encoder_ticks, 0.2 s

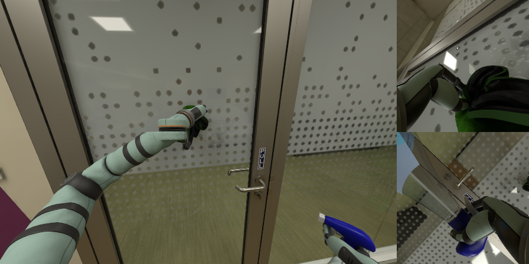R joints 55 68 -65 132 6 -77 30, 526 -209 329, 88 -46 -10, 47 88 0, 22, tips 14 22 104, 18 61 105, 4 53 105. L joints 73 66 -33 108 30 -66 20, 617 266 636, 85 52 -9, -49 72 -50, 7, tips 9 -19 105, 17 -38 104, 3 -40 106. Torso joints 284. Base. Head 24 12. Camera 124 36 710, 87 40 -28, 41 -91 -4
2675,2826,1305,3551,2111,1168,2393,22,14,22,104,18,61,105,4,53,105,2884,2794,1676,3277,2389,1295,2277,7,9,-19,105,17,-38,104,3,-40,106,284,0,0,2048,2322,2184

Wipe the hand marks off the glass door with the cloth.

2678,2824,1305,3546,2115,1171,2392,7,14,30,103,17,58,104,4,52,104,2843,2791,1679,3288,2348,1308,2293,0,15,-52,93,15,-21,95,5,-29,100,284,0,0,2048,2322,2185
